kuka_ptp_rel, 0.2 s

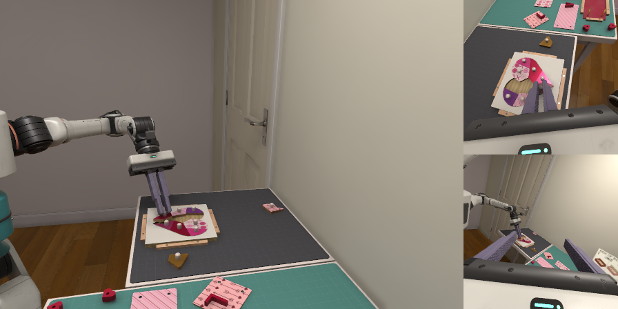R joints 43 31 16 120 -73 87 -27, 403 -157 319, 30 95 -7, 92 -27 27, 128. L joints 121 97 -113 125 -90 61 3, 447 357 46, 54 -27 -80, -44 -90 0, 11. Torso joints 203. Base. Camera 974 -218 435, -46 84 -28, 87 49 3

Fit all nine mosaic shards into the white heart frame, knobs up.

L: PTP_REL {A1 -0.50, A2 -0.08, A3 -0.27, A4 -0.04, A5 -0.33, A6 -0.50, A7 -0.30}
L: GRIP(0.0)
